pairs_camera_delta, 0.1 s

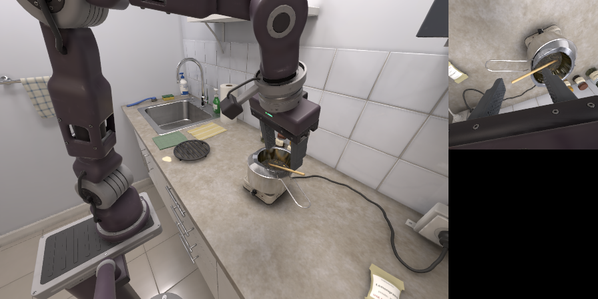R 128 7 379, 28 60 75, -53 -56 64, 66. Camera 495, 0 -83 -56

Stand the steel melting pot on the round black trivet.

position x=+14 y=+17 z=-2 rotation rx=+8.5 ry=+14.2 rz=+21.0
